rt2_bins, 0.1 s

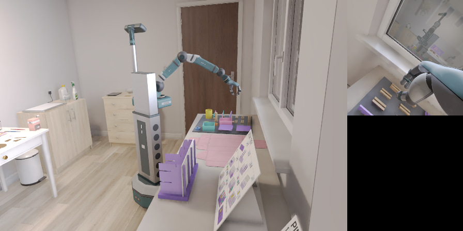R 521 -515 235, 12 0 -99, 54 -84 6, 18, tips 15 30 124, 21 64 125, 4 64 125. Base. Camera -1280 -1733 669, 63 72 -28, 74 -67 -5

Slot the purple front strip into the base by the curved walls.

0 128 128 128 128 128 128 207 128 128 128 128 128 128 128 128 128 137 128 126
